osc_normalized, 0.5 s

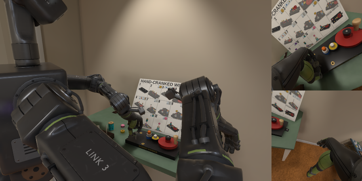R 433 -332 967, -1 0 -100, 100 1 -1, 96, tips 15 -12 123, 21 106 124, 4 106 125, -13 107 122, -28 104 102. L 429 68 843, 0 0 -100, -91 -41 0, 10, tips 18 -28 107, 18 -62 108, 6 -45 64, -10 -42 57, -22 -41 52. Base. Camera 17 -589 1264, 52 82 -24, 85 -53 -1

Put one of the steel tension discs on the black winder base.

[0.000, 0.000, 0.000, 0.000, 0.000, 0.000, -1.00, 0.000, 0.000, 0.000, 0.000, 0.000, 0.000, 0.000, 0.000, 0.000, 0.000, 0.000, 0.000, 0.000, 0.000, 0.000, 0.001, -0.002, -0.064, 0.000, 0.000, 0.000, 1.00, 0.000, 0.000, 0.000, 0.000, 0.000, 0.000, 0.000, 0.000, 0.000, 0.000, 0.000, 0.000, 0.000, 0.000, 0.000, 0.000, 0.000, 0.000]
